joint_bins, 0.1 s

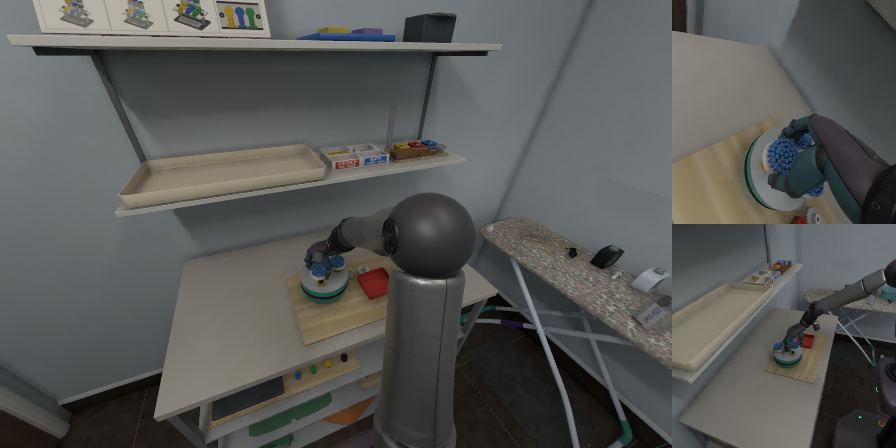R joints 22 25 12 101 37 31 -69, 577 -25 160, 0 0 -100, 88 48 0, 48, tips 15 15 124, 25 79 125, 7 79 125, -10 43 56, -22 42 51. Torso joints 697. Base. Camera 25 122 741, 77 -29 -57, -35 -94 0

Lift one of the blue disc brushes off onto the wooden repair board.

131 124 134 141 135 120 121 89 128 125 130 128 130 128 128 130 129 128 128 128 128 128 128 128 128 128 128
